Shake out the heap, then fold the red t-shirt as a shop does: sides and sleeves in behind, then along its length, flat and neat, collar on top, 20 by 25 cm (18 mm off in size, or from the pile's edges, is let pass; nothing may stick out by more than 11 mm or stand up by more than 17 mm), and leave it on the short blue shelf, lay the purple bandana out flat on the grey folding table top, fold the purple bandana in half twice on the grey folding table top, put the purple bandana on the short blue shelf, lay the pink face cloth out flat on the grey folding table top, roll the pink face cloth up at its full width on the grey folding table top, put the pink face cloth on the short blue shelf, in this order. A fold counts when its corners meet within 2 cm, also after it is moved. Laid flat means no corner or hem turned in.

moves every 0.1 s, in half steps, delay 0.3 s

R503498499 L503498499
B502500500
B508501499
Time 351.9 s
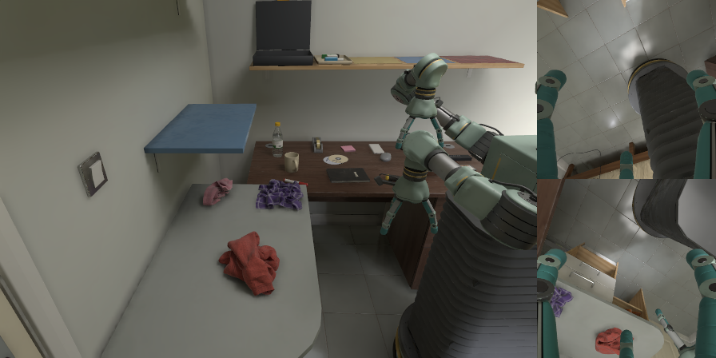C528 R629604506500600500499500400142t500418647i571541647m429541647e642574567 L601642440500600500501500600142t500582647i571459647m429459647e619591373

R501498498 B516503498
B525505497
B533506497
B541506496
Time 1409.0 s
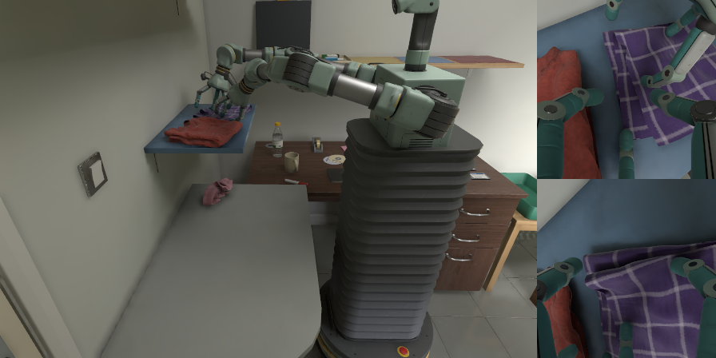C528 R440596587463590479580543543111t500436647i555532646m444532646e533548594 L459593564442572539520465592062t500539647i534481647m466480647e527541479

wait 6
R507488499i500501500
R506474501
R509456509
R513444518e479496434
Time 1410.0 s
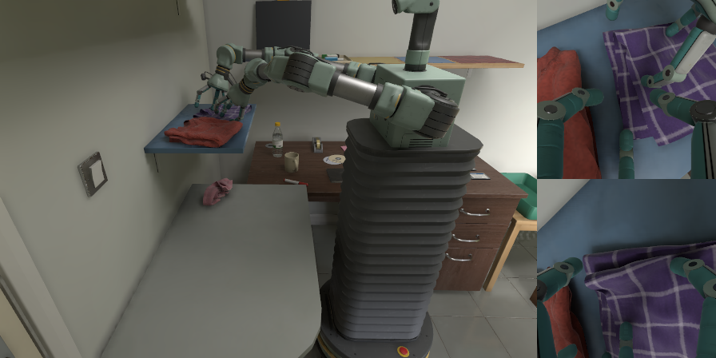C528 R440596587463590479580543543111t500436647i555531646m444532646e533548594 L459593564442572539520465592062t500539647i534481647m466480647e527541479

R520442529e485494448
R527448538e499490481
R533460541503498504500e525476555
R536468538503498506500 Lm493496501
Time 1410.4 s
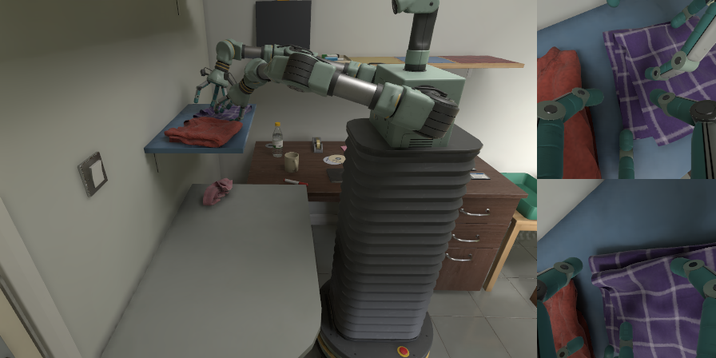C528 R440590589463590479580543543111t500436647i555532646m444532646e531547590 L459593564443572539520465592062t500539647i534481647m466480647e527541479

R537474532504496509500
R531482519502496508500
hold
hold
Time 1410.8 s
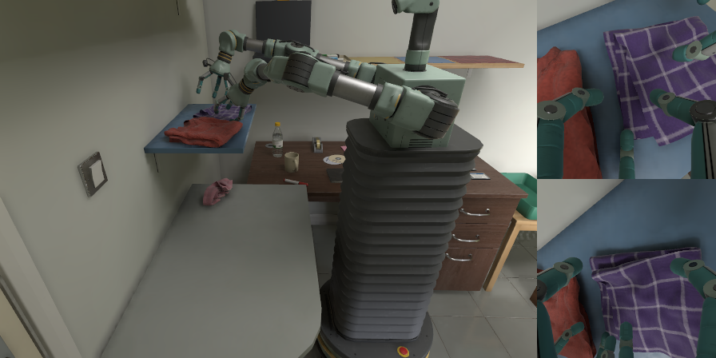C528 R442583595462590479579543544111t500436647i555532646m444532646e534543594 L459593564443572540520465592062t500539647i534481647m466481647e527541479

R505498491
hold
hold
hold
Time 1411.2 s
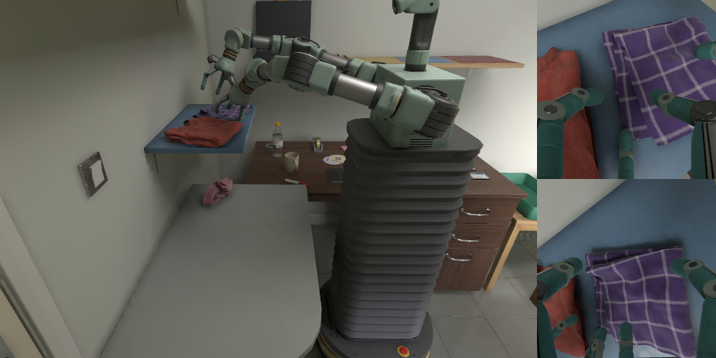C528 R446581599459589480576546546111t500436647i555532646m444532646e540540604 L460593564442572539520466592062t500539647i534481647m466480647e527541478

hold
hold
R503498495
hold
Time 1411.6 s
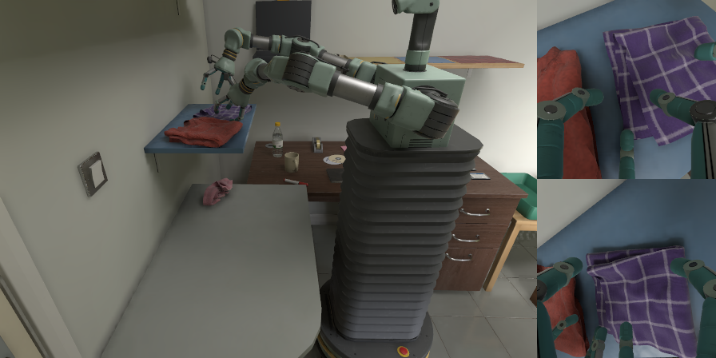C528 R446581599459589480576546546111t500436647i555532646m444532646e540540604 L459593564443572539520465592062t500539647i534481647m466481647e527541479

hold
hold
R523486512506496510500t500503500i498498500m503499500 Lm494495501
R538476527512490520500t500511500i491494500m510495500
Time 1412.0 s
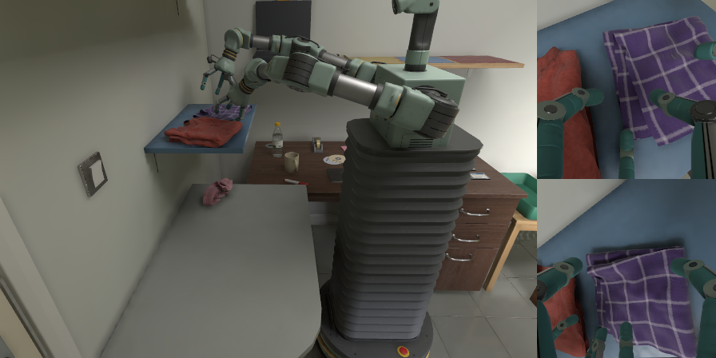C528 R445581599459589480576546546111t500436647i555532646m444532646e540540604 L460593564443572539520465592062t500539647i534481647m466481647e527541479

R556468540515486526500t500512500i489493500m511494500
R563468539516484529500i489494500m511494500
R566472534514484528500t500505500i489494500m511494500
R566476525515484531500t500503500i490494500m511494500 Lm494496500
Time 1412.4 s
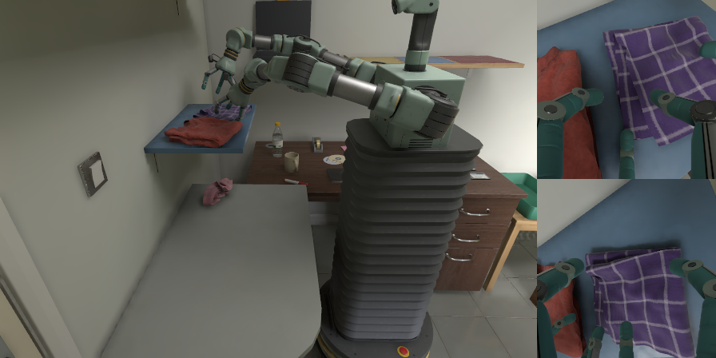C528 R446580600457588481575546548108t500438647i554531646m446531646e544539610 L459593564443572540520465592062t500539647i534481647m466481647e527541479

R568484517516484529500t500505500i496497500m504497500
R570490509518484530500t500509500i496497500m504497500
R574498502521486528500t500502500i497498500m503498500
R575504496525488525500t500506499i490494498m510494498
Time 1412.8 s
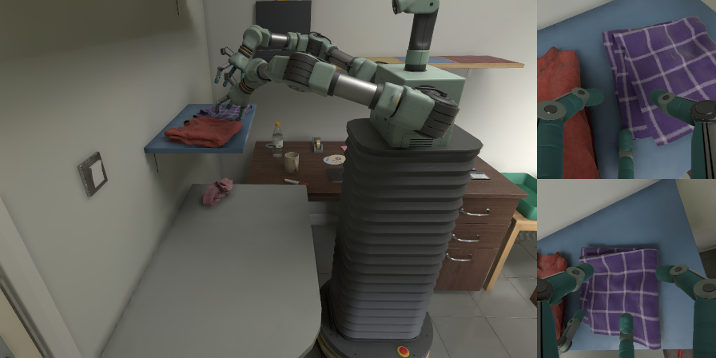C528 R456575607444582484562553558079t500449647i540523647m460523646e560538627 L460593564442572539520465592062t500539647i534481647m467480647e527541479

R576512489526490523500t500505500i498499500m502499500
R574520486527490522500t500506499i495497499m505498499 Lm493496502
R570526484525492521500t500502500i503502501m497502501
R568530480523492520500
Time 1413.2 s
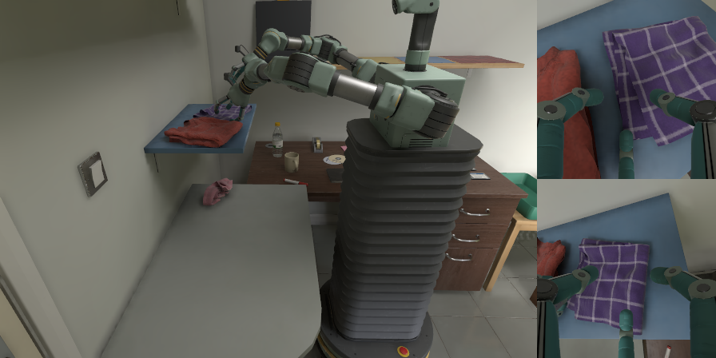C528 R469574609431572489545555570064t500456646i533519646m467519646e576542638 L460593564443572539520465592062t500539647i534481647m466480646e527541478

R564534478522494519500t500500501
R562536474520494518500
R550532475517494514500
R539524478513496509500
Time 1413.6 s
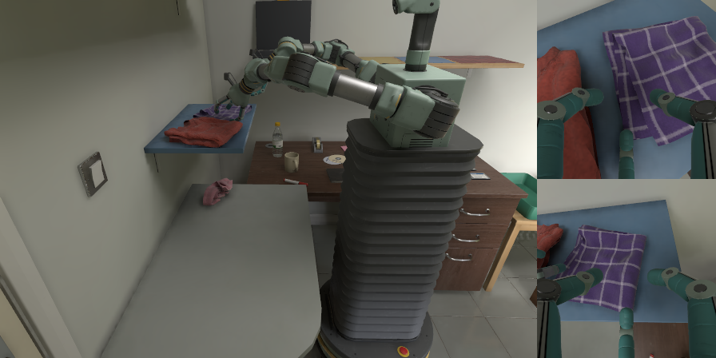C528 R480578607423563496535548580059t500461646i532518646m468519646e587548644 L460593564442572540520465592062t500539647i534481647m466480647e527541478

R524514486
R511504492504498502500 Lm494496501
hold
hold
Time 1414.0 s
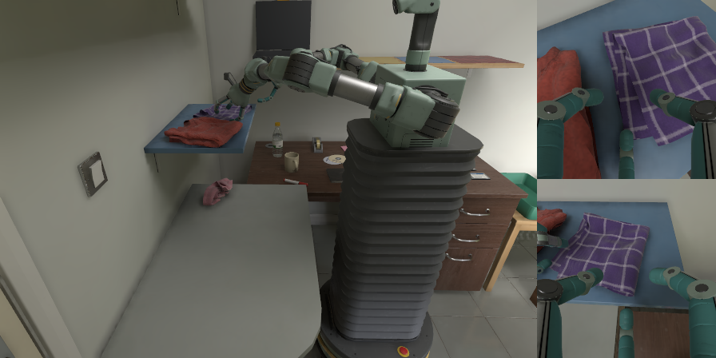C528 R488583604418557499529543586061t500461647i533519647m467519646e593553647 L460593564442572539520465592062t500539647i534481647m466480647e527541478

hold
hold
hold
hold
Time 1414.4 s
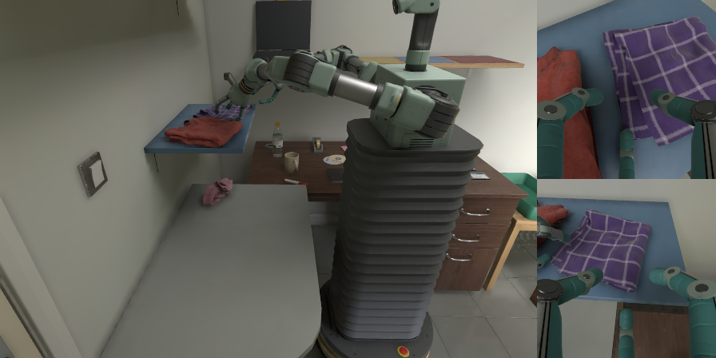C528 R490584603417556500527541587061t500461647i533519647m467519646e594554647 L460593564443572539520465592062t500539647i534481647m466481647e527541478

R499496497
hold
R499496497
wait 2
R497498496500502500500
R496502495499502497500
R489504494500504496500
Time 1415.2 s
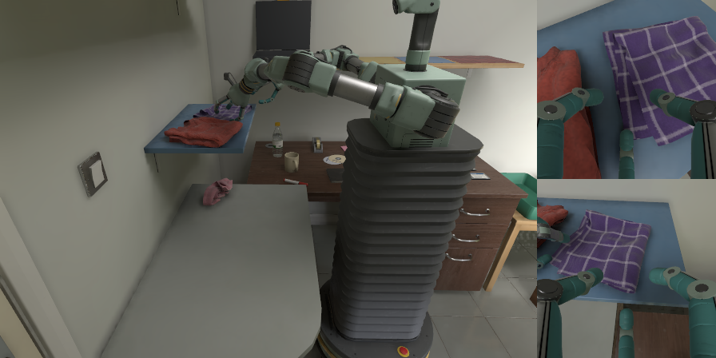C528 R490584603417556500527541587061t500461647i533519647m467519646e593554647 L460593564443572539520465592062t500539647i534481647m466481647e527541478

R486508492499504493500
R484508491500506491500
R482510490500506491500
R481510492500506491500e466480486 Lm494495501
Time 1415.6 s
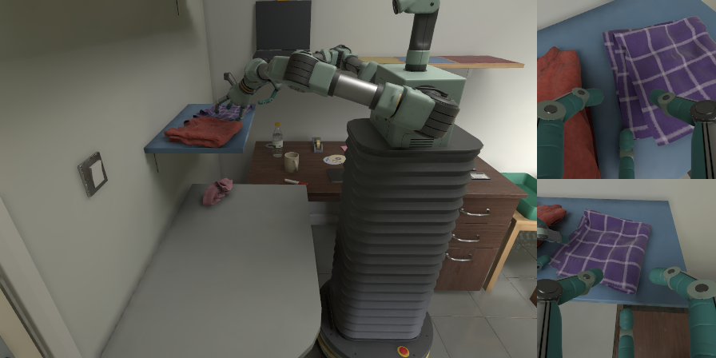C528 R489585603418557500529541587061t500461647i533519647m467519646e592553647 L460593564442572539520465592062t500539647i534481647m466481647e527541478

R481510494499506493500
R482508495499506493500
R482508495500506491500
R482508495499506490500
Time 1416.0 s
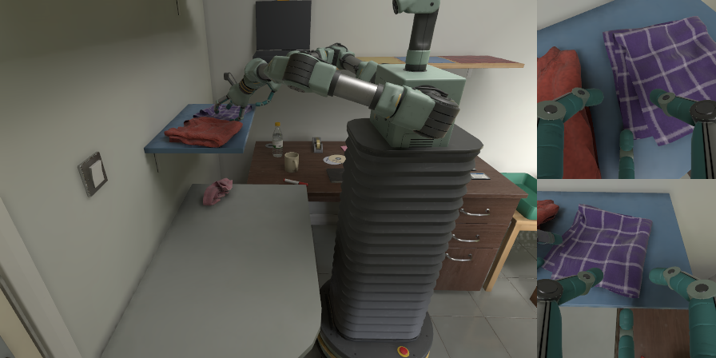C528 R485587602421561503534539585061t500461647i533519647m467519646e587551645 L460593564443572539520465592062t500539647i534481647m466481647e527541479

R482508495500506491500
R482510495
R483510498
R482508499500500500500
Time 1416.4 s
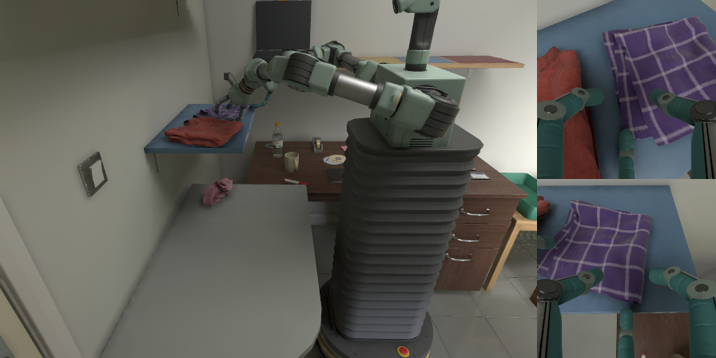C528 R482589602425565506539538584061t500461647i533519647m467519646e582548642 L460593564443572539520465592062t500539647i534481647m466480647e527541479

R480504498
R481502494
R481500489
R482500488
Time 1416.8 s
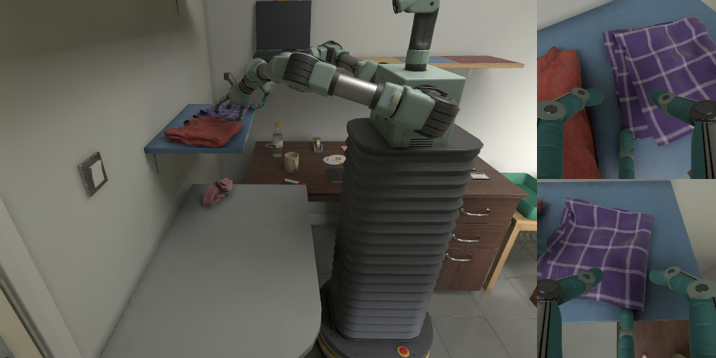C528 R478591602426567507541537584061t500461647i533519647m467519646e578548641 L460593564443572539520465592062t500539647i534481647m466480647e527541479

R484502487 Lm494496501
R491506488
R498506492
hold
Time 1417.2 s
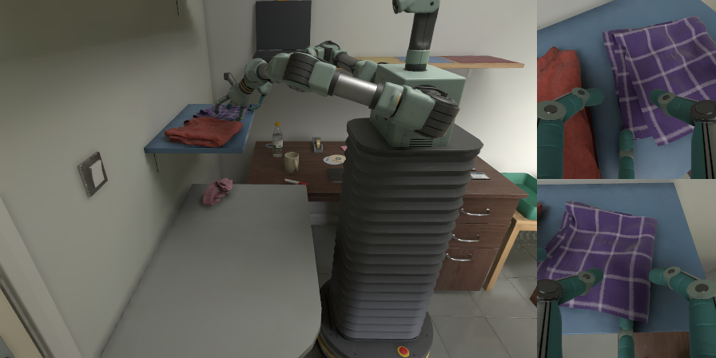C528 R475592601426567506541537584061t500461647i533519647m467519646e575547639 L460593564443572539520465592062t500539647i534481647m466480647e527541479

R502500496
hold
Rm498501501
Rm497501501
hold
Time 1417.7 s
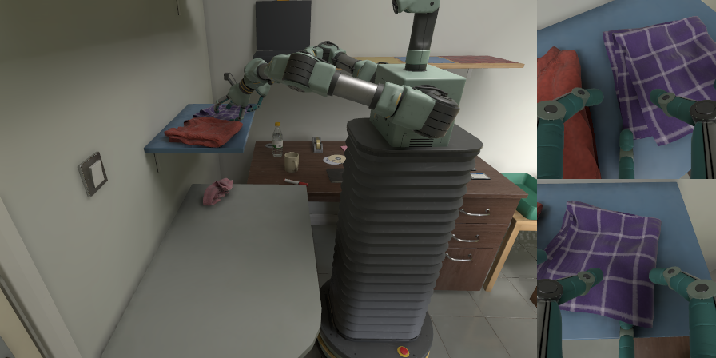C528 R474593600426567506540537584060t500461647i533519647m468519646e573548638 L460593564443572539520465592062t500539647i534481647m466480647e527541479

hold
R500498500497502501500m496501501 L503496495
R500498500494504499500 L503488495
R500498504489508499500 L503478495
R500498504488512498500m495502500 L505470496
R502498505487512500500 L506472497497504501500m499500500
R502498505487512500500 L511478501496510503500m504503499
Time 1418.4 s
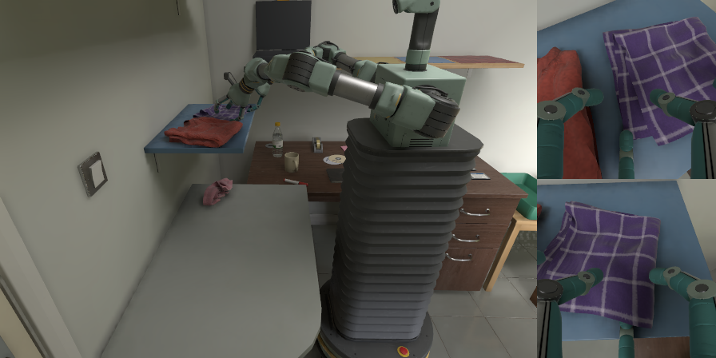C528 R473593600426567506542538582061t500461647i533519647m468519647e573548638 L460593564443572539520465592064t500539647i534481647m464479647e527541478

R503498504488510500500 L515486506493514505500m505503499
R503500504489510499500 L521488511492516507500m504503499
R504500502491510500500 L525492513492518507500
R504500502491510500500m496503501 L527492517492518507500
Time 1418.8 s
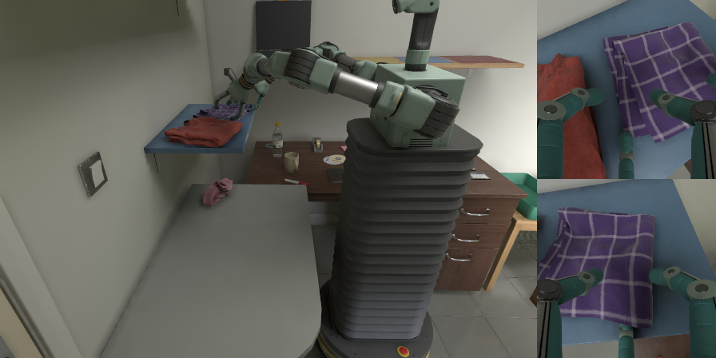C528 R473593601427568506547544576061t500461647i533519647m466519646e574548639 L460589564443572540523467592064t500539647i534481647m463478647e528538478

R502498501491508500500 L529494518492518507500
R503498499491508500500 L529496518492518507500
R503498499494506499500m495503502 L525498516492520507500
R503500499496504500500 L523498512492520507500
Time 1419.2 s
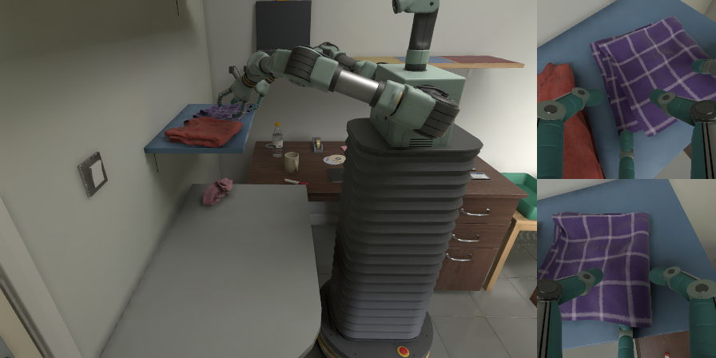C528 R473593602428569506552548571061t500461647i533519647m467518646e574549639 L464588567445572542533473590062t500539647i534481647m466480646e528537478

L519498511491518509500
R503500499497502501500m495504501 L520500509491518509500
L519502511491518509500
R503500499497504501500m494504501 L519504511492518507500
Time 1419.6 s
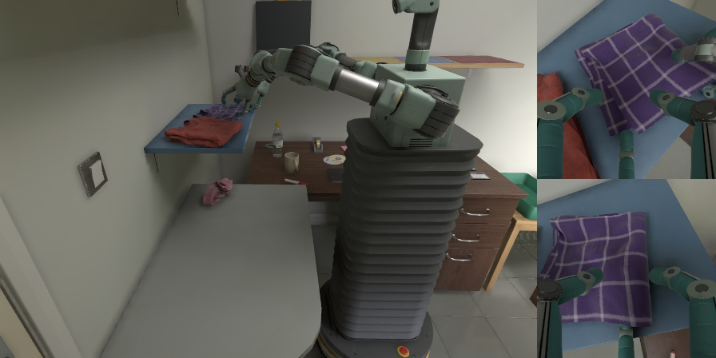C528 R473593602428569506554551567061t500461647i533519647m467519647e574549639 L468588570447572545544479587062t500539647i534481647m466480646e529536479

L518502510493514505500
L515502506495512504500
hold
Rm494505501 L505498498499504502500
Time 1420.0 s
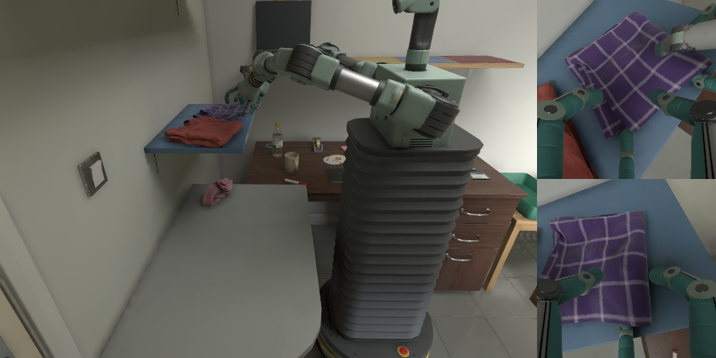C528 R474593603428569505555552566061t500461647i533519647m467519647e574549639 L470588572448572546553485584062t500539647i534481647m466480646e529536480

L505498496
hold
Rm493505501
hold
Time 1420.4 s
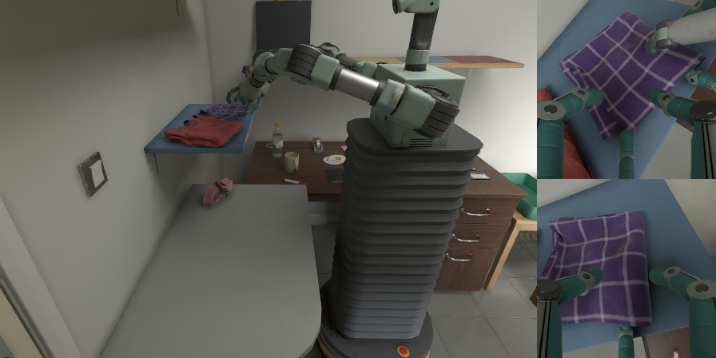C528 R474593603428569506555552565061t500461647i533519647m467519647e574549639 L472589573449572547557488581062t500539647i534481647m466480646e529536480

L501498498
L502500501
Rm493505500 L500502504
L501506507
L498510508
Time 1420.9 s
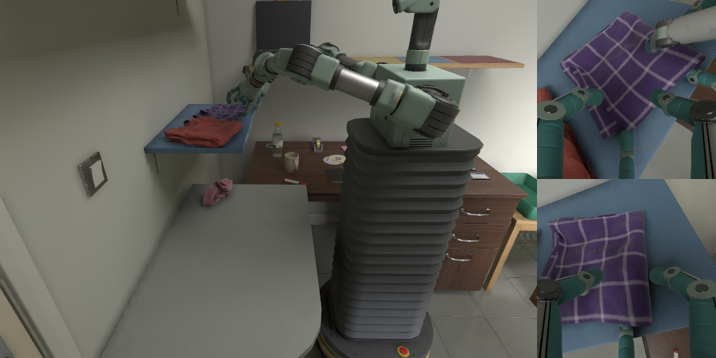C528 R474593603428569506555552565061t500461647i533519647m467519647e574549639 L472589573449572547557488581062t500539647i534481647m466480646e529536480

Rm493505501 L499512506
L499514502
L500514500
L501514498
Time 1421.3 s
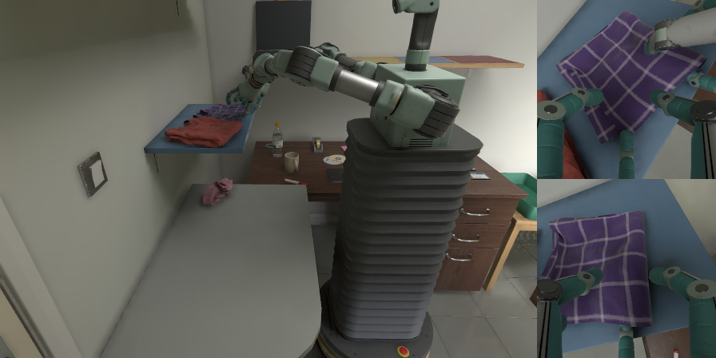C528 R473593603428569506555552565061t500461647i533519647m466519646e574549639 L471591575449572547558488581062t500539647i534481647m466480646e529538482

L503512499
L504508497
Rm493505502
hold
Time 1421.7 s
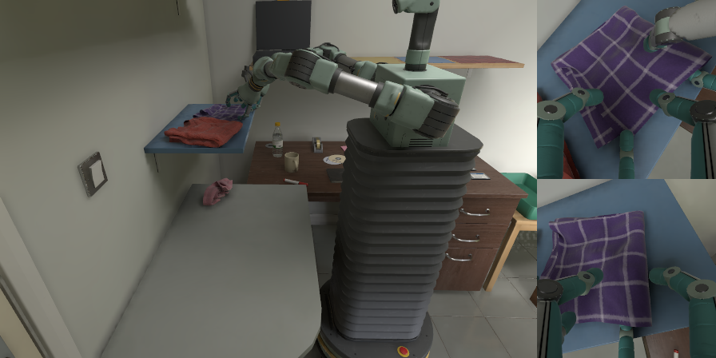C528 R473593603428569506555552565061t500461647i533519647m466519646e574549639 L470593575449572547557488581062t500539647i534481647m466480646e529540483

Lm498499501
Lm497499501
hold
Rm493506501 Lm496499501
hold
Lm495499501
